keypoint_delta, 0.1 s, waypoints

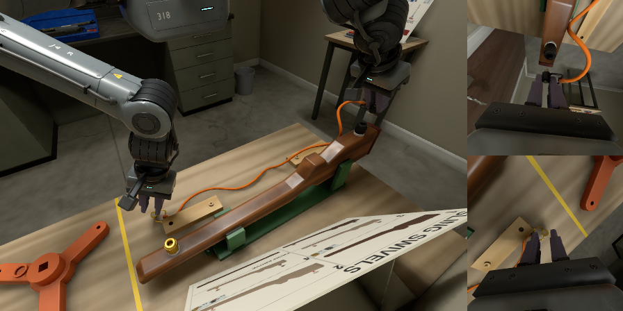R -226 457 312, -29 96 -3, -96 -29 5, 23. L 330 284 470, 43 87 25, -50 0 87, 15. Camera 528, -3 68 73, 100 5 0

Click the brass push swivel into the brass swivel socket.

R499515494495500509496498509 L500500500508500487493500513
